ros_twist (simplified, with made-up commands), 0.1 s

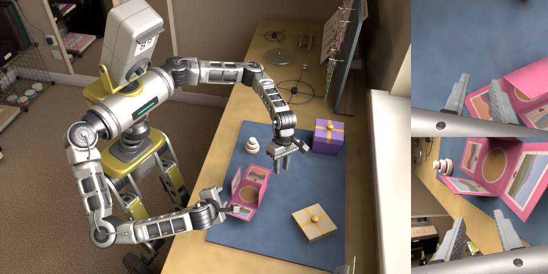R 418 9 90, -24 78 -58, 63 -33 -71, 42. L 520 242 91, 12 -14 -98, -37 -92 8, 30. Base. Camera 854 -546 1073, -47 54 -70, 78 63 -5

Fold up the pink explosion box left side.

right_twist: {linear: {x: 0.021, y: 0.037, z: 0.004}, angular: {x: 0.12, y: -0.53, z: 0.39}}
right_gripper: {position: 0.042}
left_twist: {linear: {x: -0.083, y: 0.051, z: -0.016}, angular: {x: -0.04, y: -0.14, z: -0.57}}
left_gripper: {position: 0.030}
cmd_vel: {linear: {x: 0.000, y: 0.000}, angular: {z: 0.00}}
